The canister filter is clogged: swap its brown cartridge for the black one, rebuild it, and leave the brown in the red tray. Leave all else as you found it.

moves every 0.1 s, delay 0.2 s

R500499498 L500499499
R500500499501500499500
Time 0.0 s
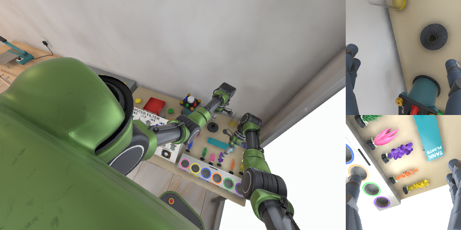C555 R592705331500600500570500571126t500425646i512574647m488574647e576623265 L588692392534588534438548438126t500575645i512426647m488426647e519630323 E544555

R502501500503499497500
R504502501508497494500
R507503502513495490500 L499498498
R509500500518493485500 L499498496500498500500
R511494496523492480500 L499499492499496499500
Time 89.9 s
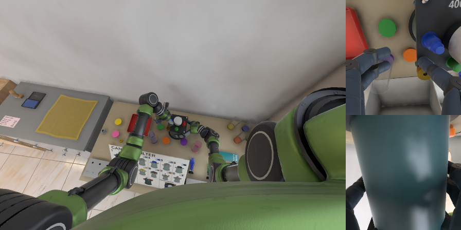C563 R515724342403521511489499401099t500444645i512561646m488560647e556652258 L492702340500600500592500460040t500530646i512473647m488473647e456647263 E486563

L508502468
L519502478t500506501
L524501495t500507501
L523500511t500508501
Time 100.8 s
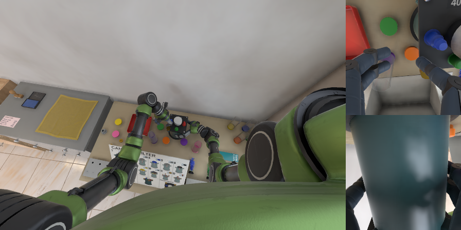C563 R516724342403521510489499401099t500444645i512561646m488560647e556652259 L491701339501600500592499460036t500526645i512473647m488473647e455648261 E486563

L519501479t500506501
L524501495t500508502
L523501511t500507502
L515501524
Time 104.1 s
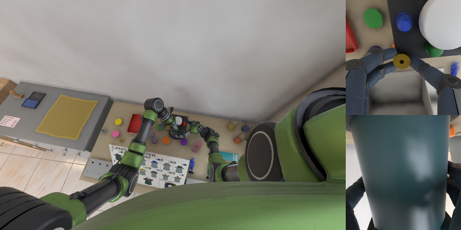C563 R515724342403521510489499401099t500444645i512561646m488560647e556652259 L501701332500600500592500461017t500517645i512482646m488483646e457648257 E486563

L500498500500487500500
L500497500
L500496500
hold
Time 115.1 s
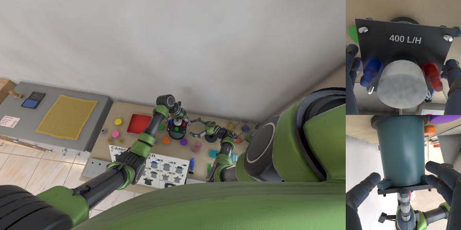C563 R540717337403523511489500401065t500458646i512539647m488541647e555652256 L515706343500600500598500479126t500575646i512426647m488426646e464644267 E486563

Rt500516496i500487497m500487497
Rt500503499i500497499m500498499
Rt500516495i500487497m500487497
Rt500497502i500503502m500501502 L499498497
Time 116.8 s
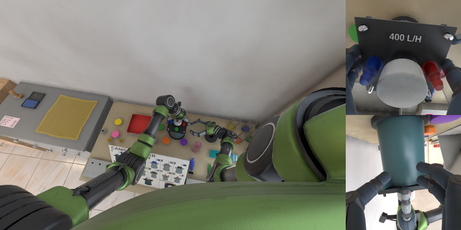C563 R539717337403523511489500401039t500472646i512528647m488528647e555652256 L515706342500600500598500479116t500566646i512433647m488434647e463644267 E486563

L499497499t500456500i500537502m500538502
L499493499
R500498500501501499500 L499486499t500457499
R500495503503502497500 L499478499
R501490508506505495500 L498477499
R503483516510509491500 L497479499
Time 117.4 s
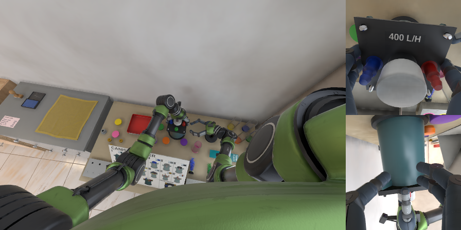C563 R540717337404524512488500401039t500472646i512528647m488528647e554652255 L515704342500600500598500479113t500564646i512434647m488434647e463644266 E486563

R505476525513514487500 L491486499
R506469534515518482500 L483491499500499500500
R505465542516521478500 L471495499
R500466548517523475500 L459498499500498500500
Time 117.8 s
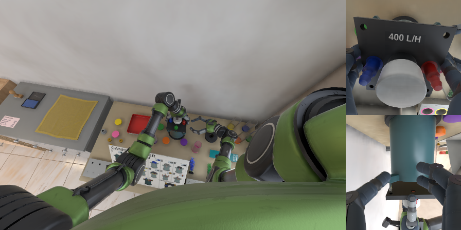C563 R541712344408532524479512403039t500472646i512528647m488528647e550651248 L514698342500600500598500479113t500564646i512434647m488434647e462645266 E486563

R493469550517523473500 L450498500500498500500
R483472547516522472500 L443499500500497500500
R476474534512520470500 L440498500500497500500
R473473517506518468500 L439499499500497500500
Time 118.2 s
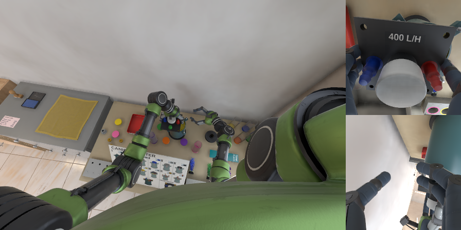C563 R542703360428548550464537414039t500472646i512528647m488528647e551650239 L502698343500600500598500481113t500564646i512434647m488434647e458646263 E486563

R476474500501516470500 L445498499
R482478490497510476500 L457498499500498500500
R488483485494506483500 L468498499
R491489483491502487500 L475498499
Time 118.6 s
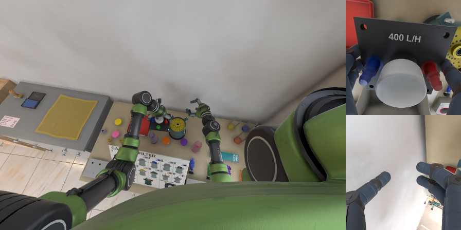C563 R535695366458563565464555424039t500472646i512528647m488528647e559648232 L483698343501600500599499484113t500564646i512434647m488434647e453648260 E486563

R491492482490500488500 L478499500500499501500
R490492482490500489500 L478498500500499501500
R486491477486500486500 L468498499500498501500
R480492469479498483500 L456498499500498501500
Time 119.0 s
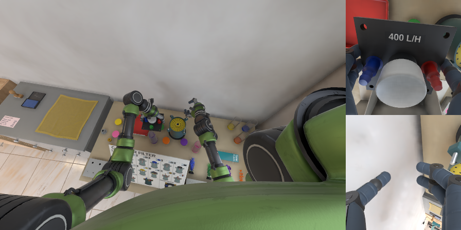C563 R532692362471574560470553421039t500472646i512528647m488528647e563648230 L475698344500600500599500485113t500564646i512434647m488434647e451648260 E486563

R474496464473495480500 L445498499500497500500
R469502463469492480500 L440499500499497500500
R469507467469489482500 L439499500500497500500
R471510472471487484500 L439499500500497501500
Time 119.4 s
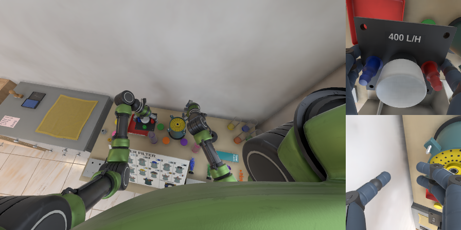C563 R526690353485590542480539410039t500472646i512528647m488528647e567649236 L461698344500600500599500488113t500564646i512434647m488434647e447648260 E486563

R477510478476486488500 L439498500500497501500
R481508483481487491500 L439498500500497501500
R487505487486490494500 L439502499500497500500
R491503491490492496500 L439507499500497500500
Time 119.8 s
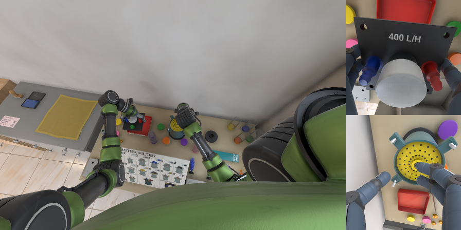C563 R518694343497599512497512401039t500472646i512528647m488528647e563651247 L442698345500600500600500491113t500564646i512434647m488434647e442647262 E486563

L439518500500497500500
L440527500500497501500
L445534500
L452535499500498501500
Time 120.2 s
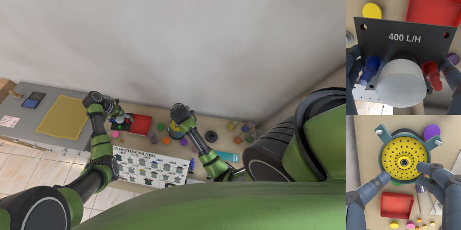C563 R515695341501600501506501400039t500472646i512528647m488528647e561651250 L423702345501600500600499494113t500564646i512434647m488434647e435644266 E486563

L464528499
L475520499
L486510499500499501500
hold
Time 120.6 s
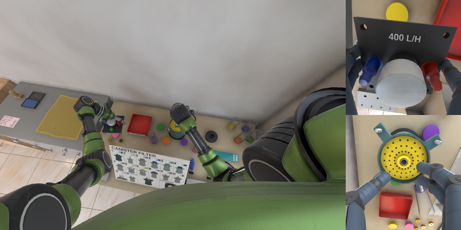C563 R515695340501600500506500400039t500472646i512528647m488528647e561651250 L408713346501600500600499496113t500564646i512434647m488434647e429641271 E486563

hold
hold
hold
hold
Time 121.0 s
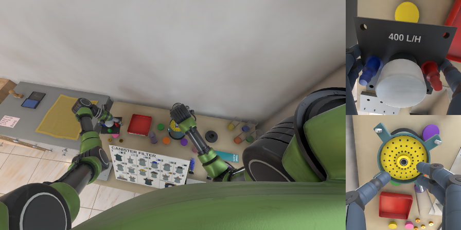C563 R515695341501600500506500400039t500472646i512528647m488528647e561651250 L405715346500600500600500497113t500564646i512434647m488434647e428641272 E486563

hold
L502498500
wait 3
R502503499
R502508500
R503517499
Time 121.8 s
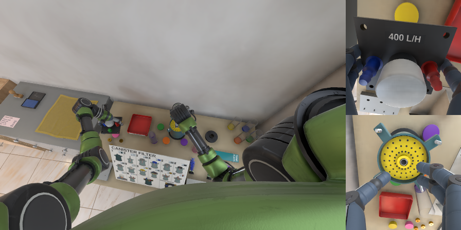C563 R515695341501600500506500400039t500472646i512528647m488528647e561651250 L406715346500600500600500497113t500564646i512434647m488434647e428641272 E486563

R502524500
R502528499
R501526499
R501520499
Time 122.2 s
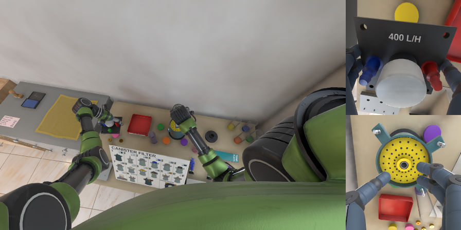C563 R516699341501600500506500400039t500472646i512528647m488528647e562651250 L406715346500600500600500497113t500564646i512434647m488434647e428641272 E486563

R501514499
hold
R501504499
hold
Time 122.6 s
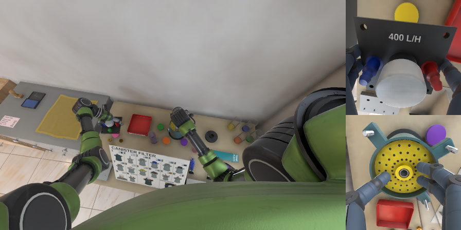C563 R516706341501600500506500400039t500472646i512528647m488528647e562651249 L406715346500600500600500497113t500564646i512434647m488434647e428641272 E486563

hold
hold
Rt500505500i500495500m500495500
Rt500513500i500487500m500487500
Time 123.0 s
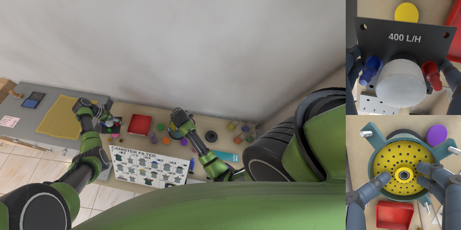C563 R516708341501600500506500400039t500472646i512528647m488528647e562651249 L406715346500600500600500497113t500564646i512434647m488434647e428641272 E486563

hold
Rt500506500i500495500m500495500
Rt500504498i500497498m500498498
Rt500508496i500494497m500495497
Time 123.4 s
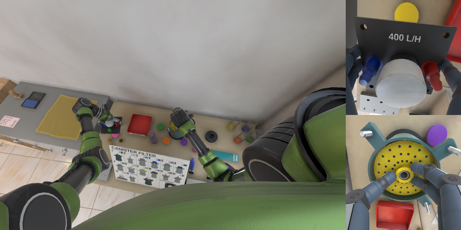C563 R516707341501600500506500400020t500481646i512519647m488518647e562651249 L406715346500600500600500497113t500564646i512434647m488434647e428641272 E486563

R500499499t500510495i500492496m500493497
R500494499i500492497
R501487499t500509497i500491498m500492498
R503475499
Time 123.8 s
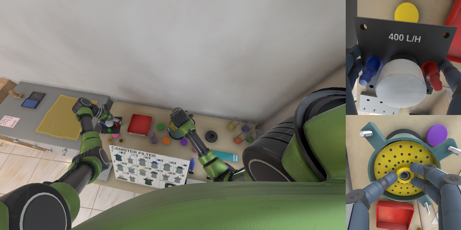C563 R516708341501600500506500400018t500483644i512518646m488518646e562651249 L406715346500600500600500497113t500564646i512434647m488434647e428640272 E486563

R508466498500501500500
R518464496500504500500t500506498i500494498m500495498
R530469494500507500500i500495498m500495499
R544482491500510500500
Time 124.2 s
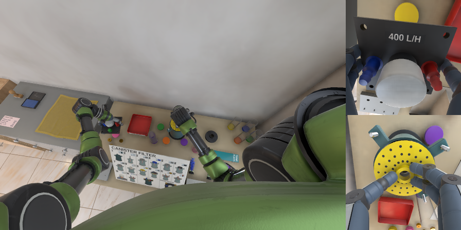C563 R517699340501600501505501400018t500482645i512518647m488517646e562651248 L406715346500600500600500497113t500564646i512434647m488434647e428641272 E486563

R555497489500512500500
R559514488500513500500
R558528489500513500500
R550542490500512500500t500507498i500493498m500494498
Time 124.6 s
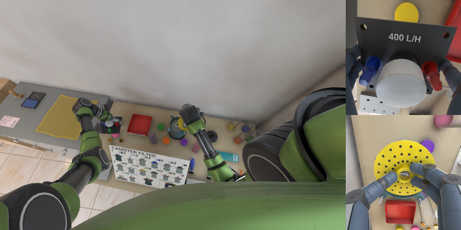C563 R532696338500600500493500400018t500482645i512518646m488518647e564650240 L406715346500600500600500497113t500564646i512434647m488434647e428641272 E486563

R540553492500509500500t500508497m500493497
R527560494500506499500t500509497i500492497m500492497
R516564496
R508563498m500493498
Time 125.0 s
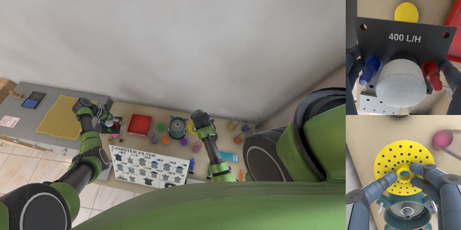C563 R546710335500600500482500402018t500482645i512518646m488517646e562649234 L406715346500600500600500497113t500564646i512434647m488434647e428640272 E486563

R503558498
R501549499
R500540498
R501529499
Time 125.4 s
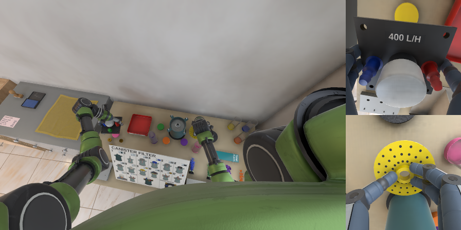C563 R548730334501600500481500402018t500482645i512517646m488517646e561649236 L406715346500600500600500497113t500564646i512434647m488434647e428640272 E486563

R501519499t500508497i500494498m500494498
R501510499t500506498i500495498m500496498
hold
hold
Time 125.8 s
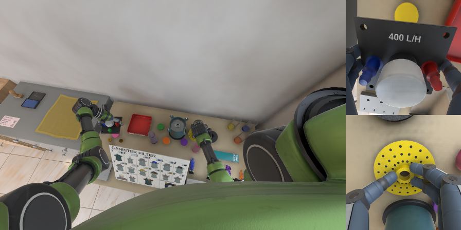C563 R548737334501600500481500402018t500482645i512518646m488517646e561650238 L406715346500600500600500497113t500564646i512434647m488434647e428640272 E486563

Rm500495499
hold
hold
Rt500503499i500497499m500497499
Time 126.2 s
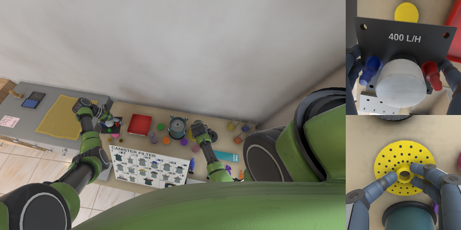C563 R548738334501600500481500402018t500482645i512518646m488518646e561650239 L406715346500600500600500497113t500564646i512434647m488434647e428640272 E486563

Rt500501500i500499500m500500499
R500498499t500498500i500502500m500502500
R500496499t500497500i500503500m500503500
R500490499t500496500i500504500m500504500
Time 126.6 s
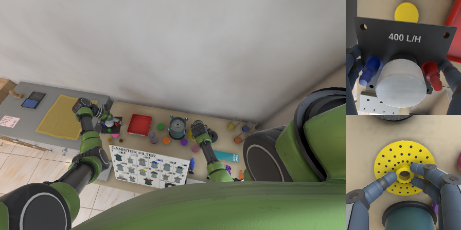C563 R548738334501600500481500402020t500482645i512518646m488518646e561650238 L406715346500600500600500497113t500564646i512434647m488434647e428640272 E486563

R501481499t500493500i500507500m500507500
R501466499t500493500
R500451500
R494438501500499500500
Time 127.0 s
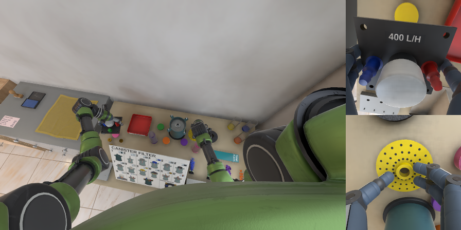C563 R548734334501600500481500402031t500476645i512524646m488524646e561650238 L406715346500600500600500497113t500564646i512434647m488434647e428640272 E486563

R485433502500497501500
R474433503500494501500
R463437505500492501500
R453443508500489500500
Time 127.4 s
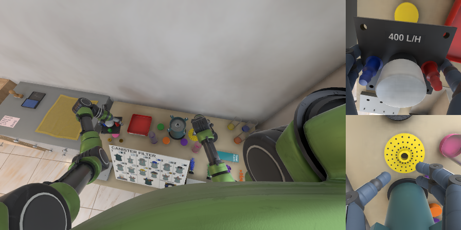C563 R544713335500600500483500401037t500472645i512527646m488526646e563649234 L406715346500600500600500497113t500564646i512434647m488434647e428640272 E486563

R446451509500488500500
R443462509499487500500
R445474508499488501500
R456487507499490501500
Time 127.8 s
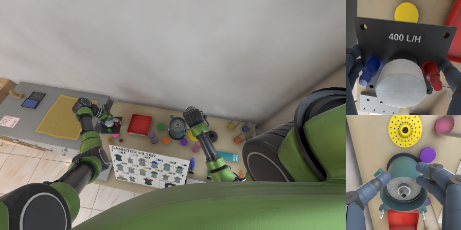C563 R528697339501600501495501400037t500472645i512527646m488526646e564650243 L406715346500600500600500497113t500564646i512434647m488434647e428640272 E486563

R468498504500492501500
R483502502
hold
hold
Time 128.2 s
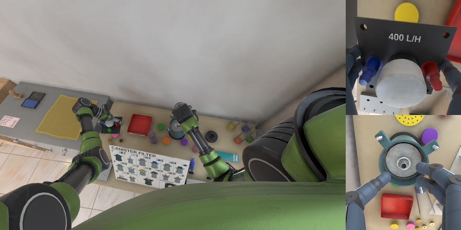C563 R517694340500600500505500400037t500472645i512527646m488526646e562651249 L406715346500600500600500497113t500564646i512434647m488434647e428640272 E486563

R500500499
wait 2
R501505499
R501511499
R501523499
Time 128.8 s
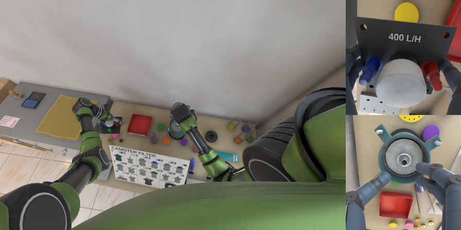C563 R516694341500600500506500400037t500472645i512527646m488526646e561651250 L406715346500600500600500497113t500564646i512434647m488434647e428641272 E486563

R501532499
R501537499
R501535499
R501528499
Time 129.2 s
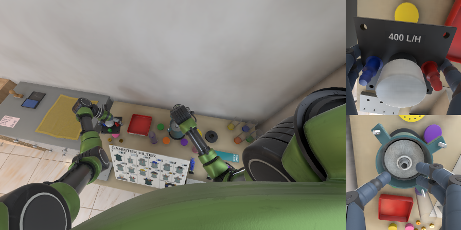C563 R516700341500600500506500400037t500472645i512527646m488526646e562651250 L406715346500600500600500497113t500564646i512434647m488434647e428641272 E486563

R501519499
R501510499
hold
hold
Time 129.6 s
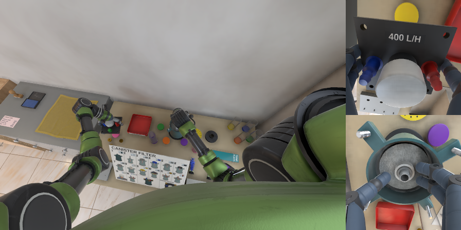C563 R516711341500600500506500400037t500472645i512527646m488526646e562651249 L406715346500600500600500497113t500564646i512434647m488434647e428641272 E486563

hold
Rt500503500i500496500m500497500
Rt500511500i500489500m500489500 Lt500456500m500537502
Ri500489500
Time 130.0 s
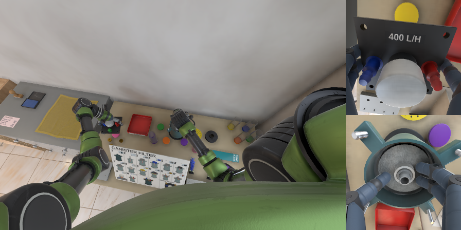C563 R516711341500600500506500400037t500472645i512527646m488526646e562651249 L406715346500600500600500497113t500564646i512434647m488434647e428641272 E486563

Rt500511500i500489500m500489500
Rt500501499i500500499m500500499
Rt500505497i500497498m500498498
Rt500509496i500494497m500494497
